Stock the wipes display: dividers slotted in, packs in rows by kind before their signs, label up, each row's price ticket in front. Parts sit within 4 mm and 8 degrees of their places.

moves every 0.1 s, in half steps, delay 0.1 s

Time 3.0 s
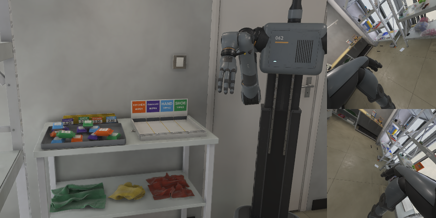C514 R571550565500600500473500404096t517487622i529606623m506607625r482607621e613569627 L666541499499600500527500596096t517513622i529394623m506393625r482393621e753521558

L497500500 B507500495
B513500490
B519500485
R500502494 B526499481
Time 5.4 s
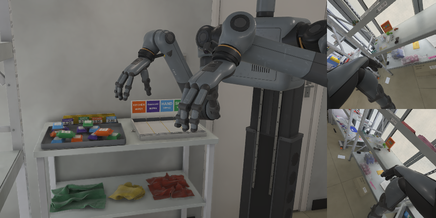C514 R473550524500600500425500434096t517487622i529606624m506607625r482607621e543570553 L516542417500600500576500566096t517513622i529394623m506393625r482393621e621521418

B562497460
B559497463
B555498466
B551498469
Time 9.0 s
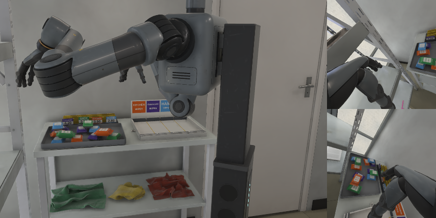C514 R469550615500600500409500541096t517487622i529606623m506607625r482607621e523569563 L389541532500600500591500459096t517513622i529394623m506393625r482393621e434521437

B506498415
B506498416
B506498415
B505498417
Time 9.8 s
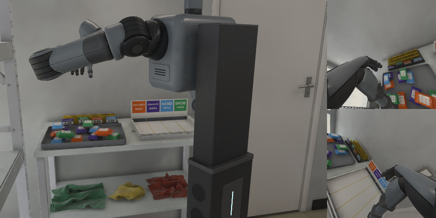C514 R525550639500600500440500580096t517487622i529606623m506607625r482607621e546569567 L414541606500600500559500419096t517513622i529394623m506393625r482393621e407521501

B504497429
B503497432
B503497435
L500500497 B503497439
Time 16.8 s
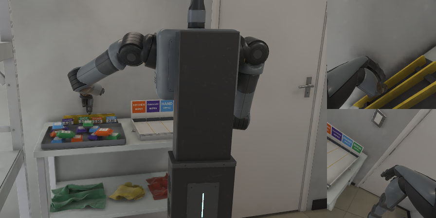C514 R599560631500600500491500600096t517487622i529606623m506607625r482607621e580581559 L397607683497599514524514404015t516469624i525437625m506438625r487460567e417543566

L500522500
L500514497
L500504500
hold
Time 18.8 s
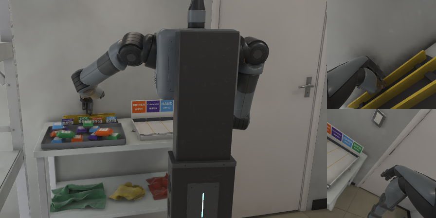C514 R599560631500600500491500600096t517487622i529606623m506607625r482607621e580581559 L397611684497599514524514404000t516460623i524445624m506445624r487460563e419544567

L527432465500508500500e455466451
L547448443498518499500r500500497
L565472424497526497500
L569490423496532499500
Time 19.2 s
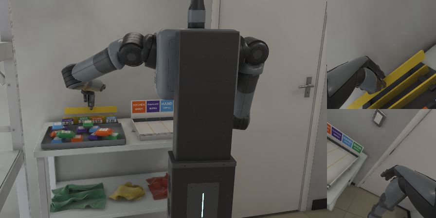C514 R599560631500600500491500600096t517487622i529606623m506607625r482607621e580581560 L402598677498599514517514402000t516460623i524445624m506446624r487460560e411538557

L567498426496538499500r500499499
L563500430496540499500
L563500430496540499500
L564500431496538499500r500499499
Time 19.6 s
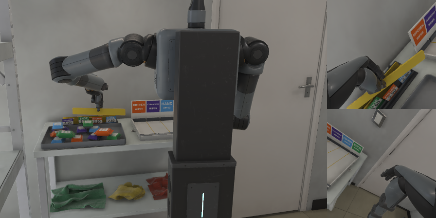C514 R599560631500600500491500600096t517487622i529606623m506607625r482607621e580581560 L416597660501599512491512401000t516460623i524445624m506446624r487459558e404529544

L566500436496538499500
L569502441494540500500
L575502446496540502500
L582500457497538500500
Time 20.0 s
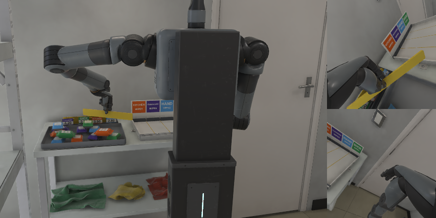C514 R599560631500600500491500600096t517487622i529606623m506607625r482607621e580581560 L430597647503600509464509407000t516460623i524445624m506446624r487458557e401519539

L585500465496538499500
L589500476496540502500
L591500486496540502500
L593498496496538502500
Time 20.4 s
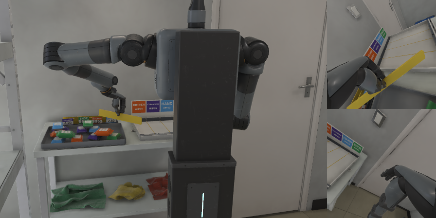C514 R599560631500600500491500600096t517487622i529606623m506607625r482607621e580581560 L448597639504600505439507421000t516460623i524445624m506446624r487458557e401518540

L593500506496538502500e514538549
L592498513499538502500e520540559
L589498519499538502500e526542565
L590498522499536502500e532540570
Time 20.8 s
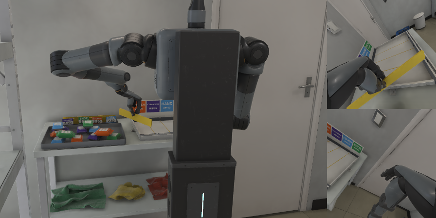C514 R599560631500600500491500600096t517487622i529606623m506607625r482607621e580581559 L468597639503600502419504442000t516460623i524445624m506446624r487458557e404526550

L591500523497536503500
L598500524499534504500
L607498526500530503500
L611498527500522500500
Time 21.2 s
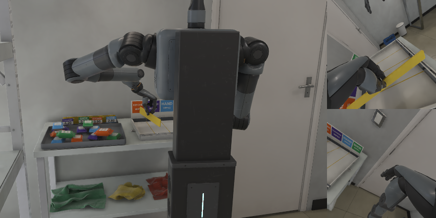C514 R599560631500600500491500600096t517487622i529606623m506607625r482607621e580581560 L488597644501600500406501466000t516460623i524445624m506446624r487458557e413535566

L610498526500514500500
L608498527
L605500525
L594512523
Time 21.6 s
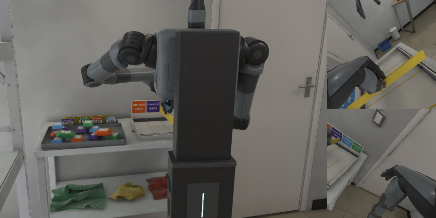C514 R599560631500600500491500600096t517487622i529606623m506607625r482607621e580581560 L515597650500600500403500477000t516460623i524445624m506446624r487458557e431542584

L577522518
L548528512
L519528506
L503518500
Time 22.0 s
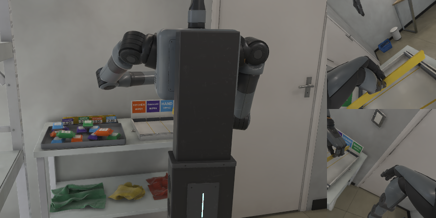C514 R600560631500600500491500600096t517487622i529606623m506607625r482607621e580581560 L529602653500600500403500477000t516460623i524445624m506446624r487458557e441545589

hold
L500500500
hold
hold
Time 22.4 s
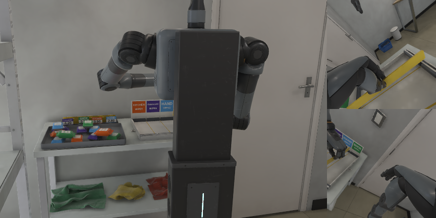C514 R599560631500600500491500600096t517487622i529606623m506607625r482607621e580581560 L529603653500600500403500477000t516460623i524445624m506446624r487458557e441546589

hold
hold
L497498510502504491500
L494500519502506486500
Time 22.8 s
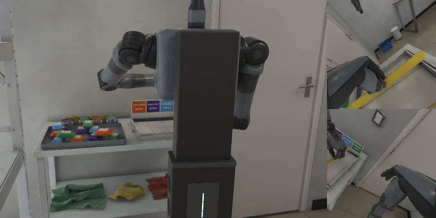C514 R599560631500600500491500600096t517487622i529606623m506607625r482607621e580581560 L529603654501600500403501477000t516460623i524445624m506446624r487458557e441546589

L493504518501504490500
L497508513501502496500
L498514506
L500518500
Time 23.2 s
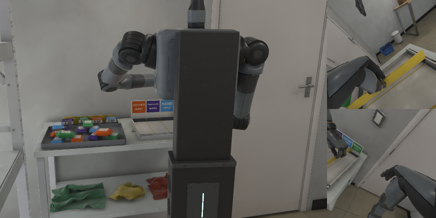C514 R599560631500600500491500600096t517487622i529606623m506607625r482607621e580581560 L529605657508600501402508480000t516460623i524445624m506446624r487458557e442547588

L500520500
L499520502
L500520500e504502501
L500518500e503500503
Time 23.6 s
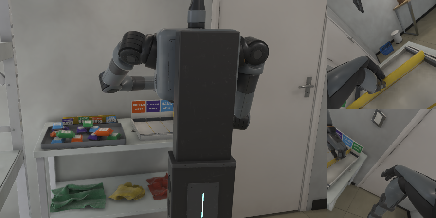C514 R599560631500600500491500600096t517487622i529606623m506607625r482607621e580581560 L529610657508600501402508480000t516460623i524445625m506446624r487458557e443548588

L499510502
L500504500
hold
hold
hold
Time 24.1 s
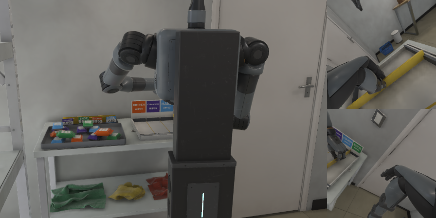C514 R599560631500600500491500600096t517487622i529606623m506607625r482607621e580581560 L528611657508600501402508480000t516460623i524445625m506445625r487458557e443548588

L500498500t502489496i499506498m500506498
Lt501500500i500501500m500501500
L500496500t500501500i500499500m500499500
L500494500t500501500i500498500m500498500
L500482500t500501499m500498499
L496468499t500502500i500497500m500497500
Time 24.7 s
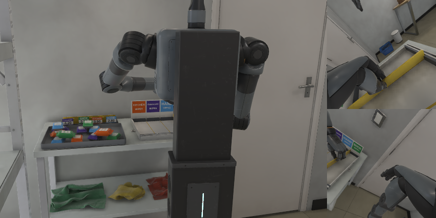C514 R599560631500600500491500600096t517487622i529606623m506607625r482607621e580581560 L528610657508600501402508480003t517463624i524443625m506444625r487458557e443548588

L474454496500496500500t500507500i501494500m500494500r500501504
L447448491500492500500r500501505
L412462485499482502500r500500506
L388482483499472502500r500501506
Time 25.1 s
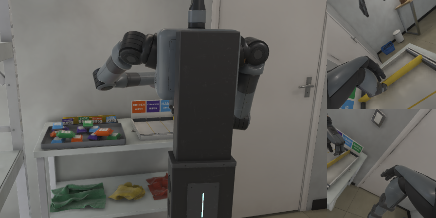C514 R600560631500600500491500600096t517487622i529606623m506607625r482607621e580581560 L518600656507600502404507473015t517469623i525437625m506438625r487459562e432544584

R498498499 L377496481499462502500
L377498481499454502500r500501503
L378500479497450503500
L379502481497450503500
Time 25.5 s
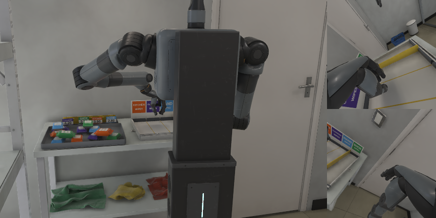C514 R599560631500600500491500600096t517487622i529606623m506607625r482607621e580581560 L494599652505600503415506448016t517469623i525437625m506437625r487460566e419541571

L378502485497450503500
L376500491499450502500
L377500499499450502500e470468443
L377502508497450503500
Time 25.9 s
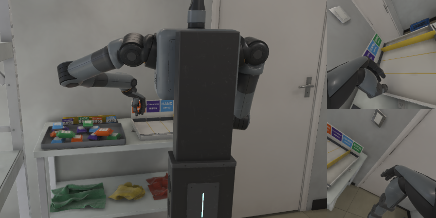C514 R599560631500600500491500600096t517487622i529606623m506607625r482607621e580581560 L467599650503600503440504420016t517470623i525437625m506437625r487460566e409536554

L378502519497450503500
L380500529499450502500
L381500537499450502500
L384500545497450503500
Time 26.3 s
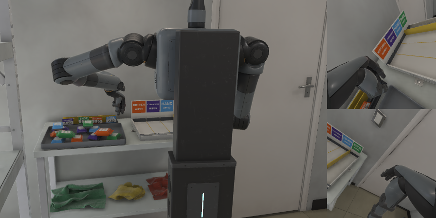C514 R599560631500600500491500600096t517487622i529606623m506607625r482607621e580581559 L441599655501600502474502403016t517470623i525437625m506437625r487460566e406532547

L389500552496450502500
L389500558499452502500
L395500557499460502500
L402502555499470502500
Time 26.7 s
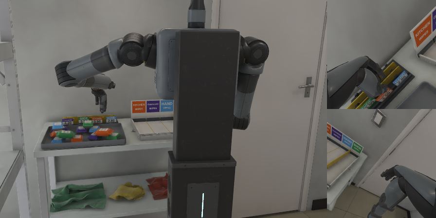C514 R599560631500600500491500600096t517487622i529606623m506607625r482607621e580581559 L417600666500600500510500400016t517470623i525437625m506437625r487460566e408536552

L417506547499480502500
L433512538500490503500
L458516524502496501500
L481518513
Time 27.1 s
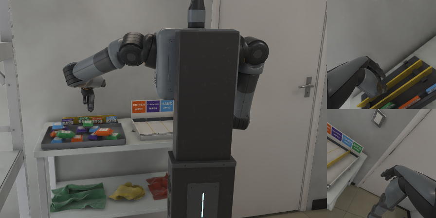C514 R599560631500600500491500600096t517487622i529606623m506607625r482607621e580581559 L400601675500600499523499403016t517470623i525437625m506437625r487460566e413538562

L493512505
hold
hold
hold
hold
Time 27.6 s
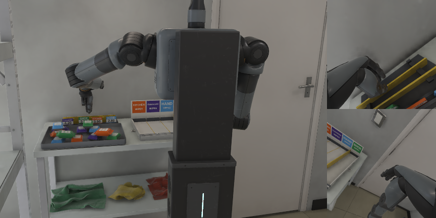C514 R599560631500600500491500600096t517487622i529606623m506607625r482607621e580581559 L398603676500600500523500403016t517470623i525437625m506437625r487460566e414539564

L502516501
L502530501500498500500
L502532501
L502528501
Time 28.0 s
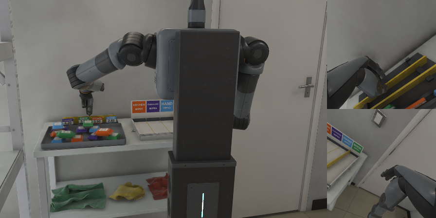C514 R599560631500600500491500600096t517487622i529606623m506607625r482607621e580581559 L398607676500600500524500403016t517470623i525437625m506437625r487460566e415540565

L500524500
L500520500
hold
hold
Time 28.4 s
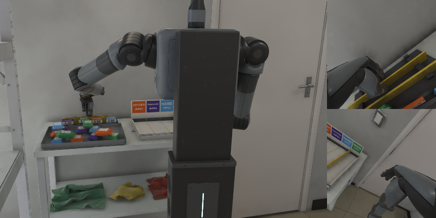C514 R599560631500600500491500600096t517487622i529606623m506607625r482607621e580581559 L398613677500600500524500403016t517470623i525437625m506437625r487460566e417542566

hold
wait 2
Lt500495500i499506500m500506500
hold
Li499506499m500506499
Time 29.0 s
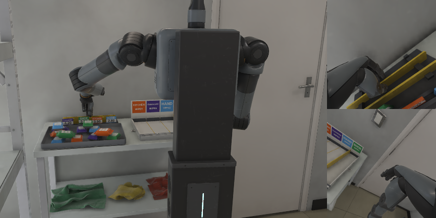C514 R599560631500600500491500600096t517487622i529606623m506607625r482607621e580581559 L398612677500600500524500403012t517468623i525439625m506440625r487460566e417543566

Lt500496500i499507499m500506499
Lt500496500m500506500
Lt500496500
Lt501496499i500501500m500501499
